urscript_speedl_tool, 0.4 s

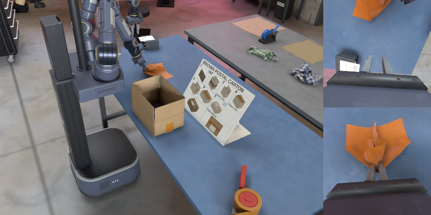R -106 1036 1780, 38 91 16, 38 1 -92, 10. L -181 871 2000, 0 100 0, -88 0 -47, 29. Base. Camera 1083, 0 61 79, 100 -1 0

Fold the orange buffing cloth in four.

speedl(in_tool([-0.008, 0.000, 0.005, 0.00, 0.03, 0.01]), a=5) # right
rq_move(237) # right
speedl(in_tool([-0.001, 0.000, 0.000, 0.00, 0.00, 0.00]), a=5) # left
rq_move(189) # left
set_base([0.000, 0.000, 0.000])
